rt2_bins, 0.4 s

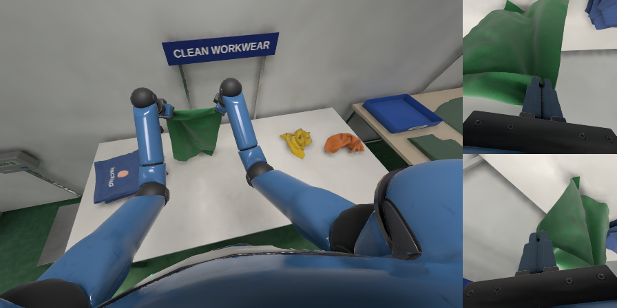R 723 -99 1228, 54 9 -84, -70 60 -39, 4. L 726 147 1228, 54 -11 -84, 26 97 4, 6. Base. Head -12 55. Camera 101 -15 1751, 56 -12 -82, -21 -98 0

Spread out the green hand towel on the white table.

0 100 128 102 127 138 129 255 99 128 102 130 138 128 243 128 128 128 128 128
